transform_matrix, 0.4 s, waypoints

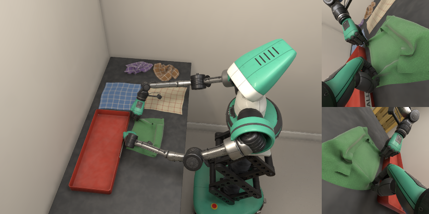R 647 -96 878, 26 0 -97, 8 100 3, 0, tips 13 38 125, 17 51 126, 6 46 62, -10 43 56, -22 42 51. L 654 91 862, 26 1 -97, -9 100 -2, 0, tips 16 -40 121, 17 -55 121, 7 -43 68, -10 -40 60, -21 -39 55. Base. Camera 352 1015 2229, 9 -67 -74, -99 -12 0
right matrix: -0.963 0.083 0.258 0.647 0.087 0.996 0.003 -0.096 -0.257 0.025 -0.966 0.878; gripper: 0.000; thumb: 0.013 0.038 0.125; index: 0.017 0.051 0.126; middle: 0.006 0.046 0.062; ring: -0.010 0.043 0.056; little: -0.022 0.042 0.051
left matrix: -0.963 -0.085 0.256 0.654 -0.086 0.996 0.007 0.091 -0.255 -0.016 -0.967 0.862; gripper: 0.000; thumb: 0.016 -0.040 0.121; index: 0.017 -0.055 0.121; middle: 0.007 -0.043 0.068; ring: -0.010 -0.040 0.060; little: -0.021 -0.039 0.055
base: 0.000 0.000 0.000

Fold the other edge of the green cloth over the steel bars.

right matrix: -0.964 0.078 0.253 0.647 0.082 0.997 0.005 -0.096 -0.252 0.026 -0.967 0.877; thumb: 0.016 0.059 0.118; index: 0.020 0.034 0.118; middle: 0.006 0.045 0.063; ring: -0.011 0.042 0.056
left matrix: -0.965 -0.085 0.249 0.654 -0.086 0.996 0.006 0.091 -0.249 -0.015 -0.968 0.862; thumb: 0.016 -0.038 0.122; index: 0.017 -0.058 0.123; middle: 0.007 -0.043 0.064; ring: -0.010 -0.041 0.057; little: -0.021 -0.041 0.052
